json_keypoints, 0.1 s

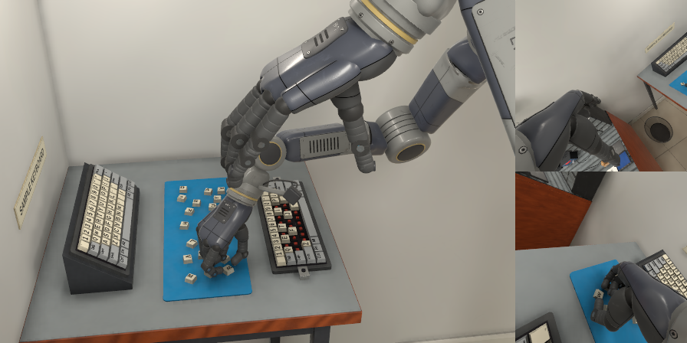R 549 -120 7, -1 0 -100, 73 68 -1, 10, tips 18 29 106, 17 65 108, 6 43 74, -10 41 66, -21 39 59. L 454 275 474, 0 0 -100, -100 0 0, 96, tips 15 12 123, 21 -106 124, 4 -106 125, -13 -107 122, -28 -104 102. Base. Camera 498 743 750, -1 -85 -52, -100 1 0
{"right": {"points": [550.6, -119.9, 127.1, 538.0, -130.8, 7.3, 560.3, -110.1, 6.9], "thumb": [17.9, 28.8, 106.3], "index": [17.4, 65.3, 107.7], "middle": [6.4, 43.1, 74.4], "ring": [-9.7, 40.6, 66.0], "little": [-20.9, 39.3, 59.3]}, "left": {"points": [454.6, 274.9, 594.4, 396.2, 274.7, 474.5, 512.2, 274.7, 474.2], "thumb": [15.1, 12.0, 123.1], "index": [21.1, -105.7, 124.2], "middle": [4.0, -106.2, 125.3], "ring": [-12.5, -106.9, 121.5], "little": [-28.1, -104.4, 102.2]}, "base": [0.0, 0.0, 0.000]}

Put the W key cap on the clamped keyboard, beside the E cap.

{"right": {"points": [549.5, -120.0, 121.0, 537.5, -131.0, 1.2, 560.0, -110.2, 0.9], "thumb": [17.4, 28.4, 106.7], "index": [17.5, 65.7, 107.9], "middle": [6.3, 43.2, 74.6], "ring": [-9.8, 40.5, 65.3], "little": [-20.7, 39.4, 59.4]}, "left": {"points": [454.3, 274.2, 594.6, 395.9, 274.0, 474.7, 511.9, 274.0, 474.4]}}
